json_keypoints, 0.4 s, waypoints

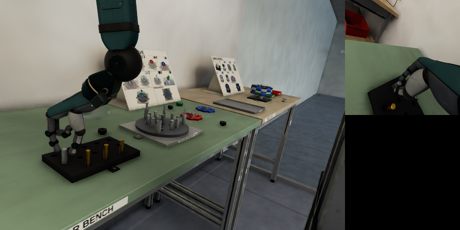R 443 209 52, 3 1 -100, 89 45 3, 10, tips 15 29 124, 15 65 126, 7 43 74. Base. Camera -18 490 297, 53 -81 -27, -81 -57 12
{"arm": {"points": [439.5, 207.1, 172.3, 429.8, 201.8, 51.8, 457.0, 215.4, 52.9], "thumb": [14.8, 28.6, 124.3], "index": [15.0, 65.0, 125.9], "middle": [6.5, 43.1, 73.8]}, "base": [0.0, 0.0, 0.000]}

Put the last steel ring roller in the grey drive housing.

{"arm": {"points": [438.9, 207.8, 168.8, 429.2, 202.8, 48.3, 456.2, 216.3, 49.4], "index": [14.9, 64.8, 125.9], "middle": [6.4, 43.6, 73.5]}}
